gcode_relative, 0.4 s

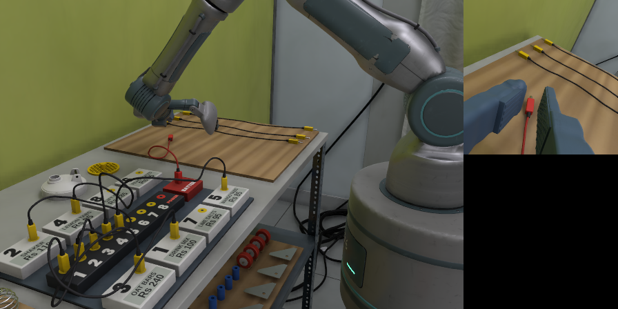R 595 -381 958, 0 -91 -42, -100 1 0, 18. Base. Camera 395 750 1283, 2 -93 -36, -100 -2 0

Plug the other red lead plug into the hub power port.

G91 G1 X0.6 Y-8.4 Z-20.3 A-1.9 B4.2 C3.7 S17.6
